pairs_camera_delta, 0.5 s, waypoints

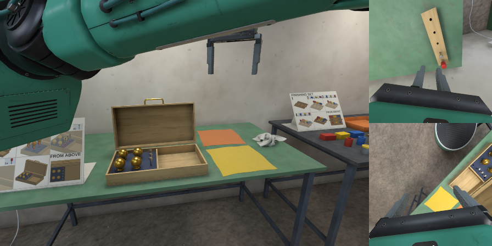R 129 -146 507, 2 95 30, -87 -14 48, 110. L -824 -65 1142, 7 87 49, -97 -5 24, 27. Base. Camera 494, -2 -95 -30

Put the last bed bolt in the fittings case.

R: position x=+0 y=+0 z=+0 | L: position x=-44 y=+80 z=+55 rotation rx=+0.3 ry=-0.1 rz=+0.2 | base forward=+0 left=+0 turn_left=+0.0
